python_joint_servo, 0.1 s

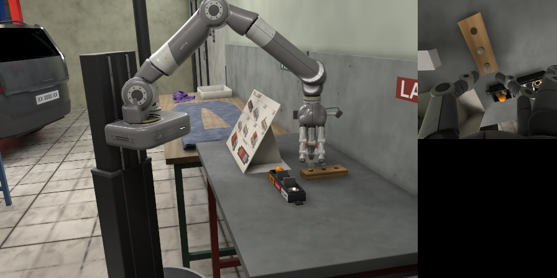R joints -34 42 -6 89 -11 58 79, 593 301 102, 0 0 -100, 37 -93 1, 34, tips 0 -30 176, 30 123 159, 0 28 178, -30 123 159. Torso joints 836. Base. Camera 1048 -925 533, -58 77 -28, 81 58 -6
arm.servo_j([-0.592, 0.732, -0.106, 1.547, -0.185, 1.013, 1.380])
arm.gripper.move(0.034)
arm.move_thumb(0.000, -0.030, 0.176)
arm.move_index(0.030, 0.123, 0.159)
arm.move_middle(0.000, 0.028, 0.178)
arm.move_ring(-0.030, 0.123, 0.159)
torso.move(0.836)
base.move(0.000, 0.000, 0.000)

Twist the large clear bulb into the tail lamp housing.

arm.servo_j([-0.590, 0.757, -0.104, 1.551, -0.171, 0.978, 1.389])
arm.move_index(0.030, 0.125, 0.157)
arm.move_middle(0.000, 0.027, 0.178)
arm.move_ring(-0.030, 0.125, 0.157)
